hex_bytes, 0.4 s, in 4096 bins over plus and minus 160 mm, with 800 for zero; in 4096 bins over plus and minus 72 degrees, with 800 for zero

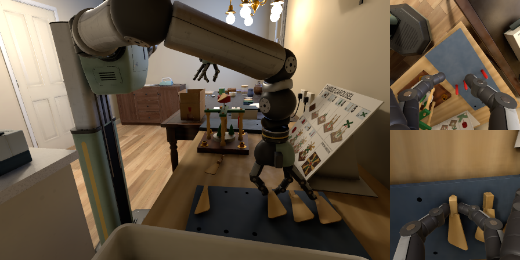R 186 324 441, 3 100 3, 99 -2 -16, 8, tips 0 -15 145, 23 93 137, 0 10 146, -23 92 138. L 91 89 1207, 1 100 0, 84 -1 54, 30, tips 0 25 145, 23 -102 129, 0 -23 147, -23 -101 130. Base. Camera 371, -2 32 95, 100 5 0

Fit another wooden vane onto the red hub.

8E98126388028017D6FFF8008008008008008008008008008007EB8118017FC7FE800800800C32800800800800800800800800800800800800800800800
